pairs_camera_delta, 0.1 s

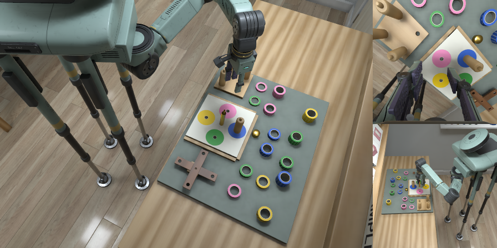R 165 -144 965, 0 49 87, 31 83 -47, 46. Base. Camera 1819, 0 -48 -88

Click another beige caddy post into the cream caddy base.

position x=-9 y=-42 z=+28 rotation rx=+0.4 ry=-0.3 rz=+0.2 | base forward=+0 left=+0 turn_left=+0.0
